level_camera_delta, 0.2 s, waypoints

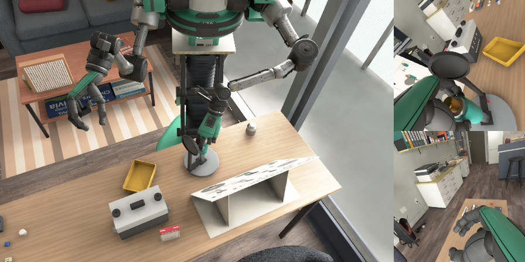R -248 613 472, 34 66 -67, -89 -1 -45, 27, tips 15 26 125, 24 67 126, 7 68 126, -10 40 66, -21 39 59. L 69 946 651, 0 100 0, 41 0 91, 39, tips 15 -20 124, 24 -75 125, 6 -74 125, -10 -40 58, -22 -41 52. Base. Camera 1109, 4 80 60, 100 -4 0

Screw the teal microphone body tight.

R500500500500500500501t500500500m500501500r500500500l500500500 L499500501501547501485t501489498i499506499m500506499r500500500l500500500 B500500500
